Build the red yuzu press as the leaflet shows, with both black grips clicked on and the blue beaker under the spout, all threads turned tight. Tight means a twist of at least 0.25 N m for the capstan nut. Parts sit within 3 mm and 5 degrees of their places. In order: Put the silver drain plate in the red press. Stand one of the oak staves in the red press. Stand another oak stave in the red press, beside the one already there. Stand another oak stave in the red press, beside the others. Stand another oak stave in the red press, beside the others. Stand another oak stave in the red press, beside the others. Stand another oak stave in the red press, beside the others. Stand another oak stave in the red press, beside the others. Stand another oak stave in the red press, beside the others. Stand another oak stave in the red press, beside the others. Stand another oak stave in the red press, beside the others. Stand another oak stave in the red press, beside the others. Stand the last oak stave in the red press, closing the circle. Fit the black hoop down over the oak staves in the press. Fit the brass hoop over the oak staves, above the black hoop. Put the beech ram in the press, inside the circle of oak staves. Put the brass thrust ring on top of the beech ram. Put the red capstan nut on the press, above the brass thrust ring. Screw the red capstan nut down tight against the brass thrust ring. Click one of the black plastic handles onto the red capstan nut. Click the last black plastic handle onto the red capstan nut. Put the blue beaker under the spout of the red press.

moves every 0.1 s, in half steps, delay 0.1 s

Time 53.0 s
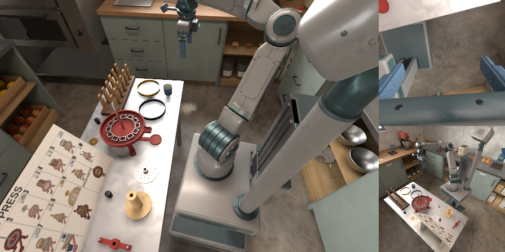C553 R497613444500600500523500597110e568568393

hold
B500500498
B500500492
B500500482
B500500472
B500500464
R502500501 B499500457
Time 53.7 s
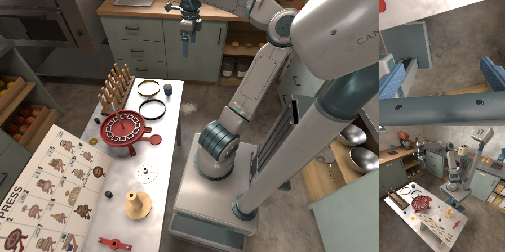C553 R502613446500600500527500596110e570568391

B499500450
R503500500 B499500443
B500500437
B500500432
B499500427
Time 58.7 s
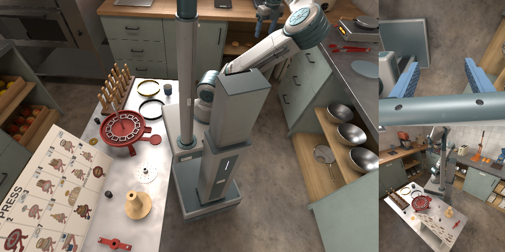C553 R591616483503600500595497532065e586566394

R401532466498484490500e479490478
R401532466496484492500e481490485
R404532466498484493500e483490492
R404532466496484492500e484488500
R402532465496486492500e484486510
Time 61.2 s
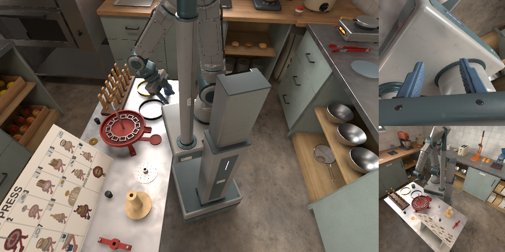C553 R477661414549587497542480589050e508544412

R449532407491486492500e415526465
R450530406488488493500e419530460
R449530404488488493500
R449532407488488493500
R450532406488486493500
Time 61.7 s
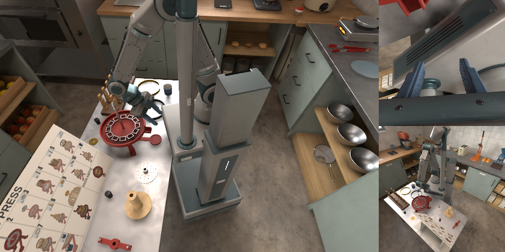C553 R465669389556583496529485595050e485551403

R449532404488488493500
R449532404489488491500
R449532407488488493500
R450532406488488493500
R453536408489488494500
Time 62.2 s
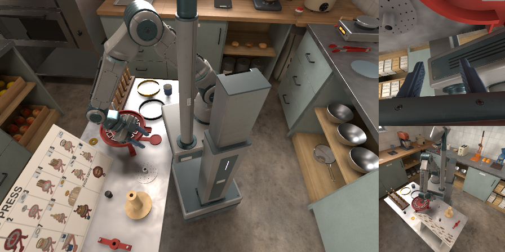C553 R453678364564577495516493598050e466565393

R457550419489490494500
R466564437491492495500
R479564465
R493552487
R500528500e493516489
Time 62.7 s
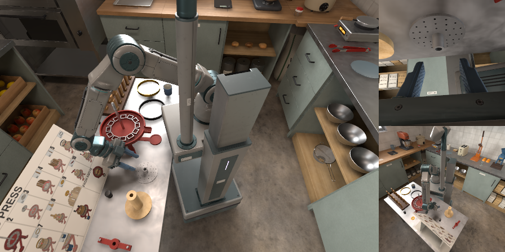C553 R443691346568573495508499600050e452583383

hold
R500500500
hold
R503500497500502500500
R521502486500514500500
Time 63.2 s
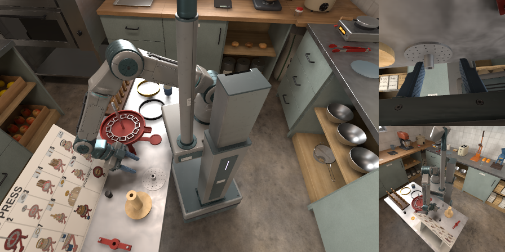C553 R443695346568573495508500600050e451585382

R544506474500526500500
R560510467499534502500
R565516465500534500500
R558526473500522500500
R544534481
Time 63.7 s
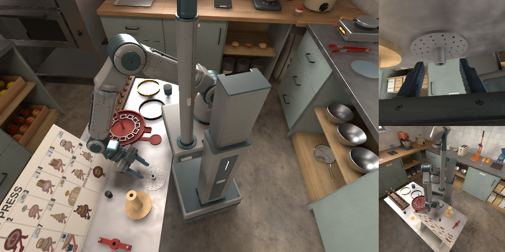C553 R455697339565573480530500595050e454581383

R533534488
R525528492
R514514496
R504504498
hold
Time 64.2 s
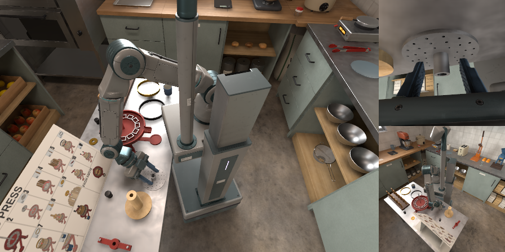C553 R463705336564573477533500594050e453584381

hold
R500500500500502500460
R500500500500502500460
R500500500500500500460
R500500500500498500480
hold
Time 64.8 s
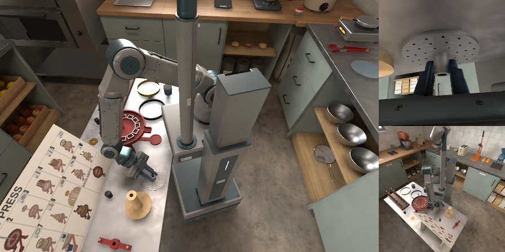C553 R463705336564573477534500594020e453584381

hold
R497486503
R491464508
R476444517
R459428531500502500500
